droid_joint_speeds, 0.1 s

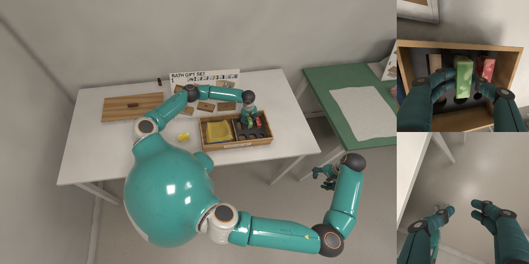R joints 80 74 -60 76 -87 94 -70, 530 -412 175, 1 1 -100, 0 -100 -1, 30, tips 0 -24 145, 12 23 147, -12 23 147. L joints 85 34 -67 68 -104 76 17, 606 66 75, 20 -12 -97, 81 -54 23, 22, tips 0 19 145, 12 -20 146, -12 -20 146. Torso joints 476. Base. Camera -65 -248 1101, 32 39 -86, 75 -66 -2

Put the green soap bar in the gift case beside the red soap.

[0.00, 0.00, 0.00, 0.00, 0.00, 0.00, 0.00, 0.76, 0.000, 0.000, 0.000, 0.000, 0.000, 0.000, 0.000, 0.000, 0.000, -0.03, -0.01, -0.01, -0.03, -0.02, -0.04, -0.02, 0.94, 0.000, 0.000, 0.000, 0.000, 0.000, 0.000, 0.000, 0.000, 0.000, 0.000, 0.000, 0.000, 0.00]
